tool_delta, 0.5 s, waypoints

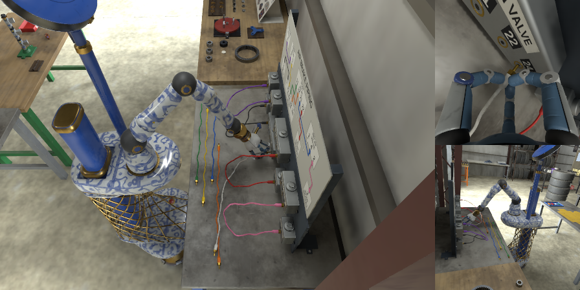R 202 1230 846, 64 76 -10, 26 -33 -91, 9, tips 0 -14 133, 9 5 129, -9 10 133. Base. Camera 1305, -2 81 59, 100 3 0

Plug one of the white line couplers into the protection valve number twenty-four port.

R503503508499500500491t500505497i499500499m503493496 B500500500
